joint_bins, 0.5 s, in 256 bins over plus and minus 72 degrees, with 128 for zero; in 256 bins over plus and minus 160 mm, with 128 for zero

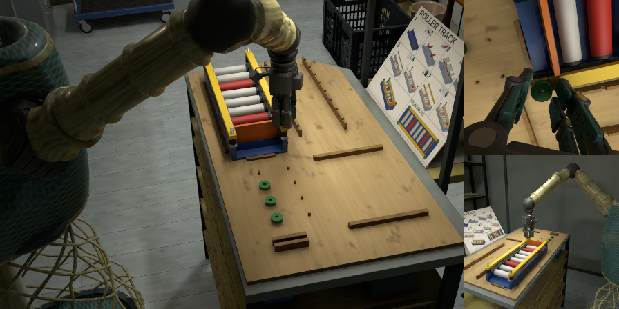R joints 137 34 36 111 -59 -59 -84, 691 -193 120, 1 -1 -100, 72 70 0, 35. Torso joints 628. Base. Camera 11 -1339 989, 33 73 -60, 89 -45 -5

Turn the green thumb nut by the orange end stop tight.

120 136 141 128 119 118 44 80 128 128 128 128
